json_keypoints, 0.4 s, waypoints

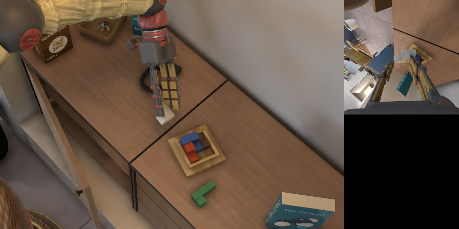R 636 91 157, -10 -69 -72, 74 43 -51, 48. Base. Camera 356 -519 1305, 22 44 -87, 93 -38 4
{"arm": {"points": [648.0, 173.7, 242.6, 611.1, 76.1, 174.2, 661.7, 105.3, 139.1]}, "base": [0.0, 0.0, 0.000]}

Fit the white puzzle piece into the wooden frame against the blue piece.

{"arm": {"points": [660.6, 126.5, 225.8, 630.3, 29.8, 154.5, 689.6, 41.9, 140.0]}}
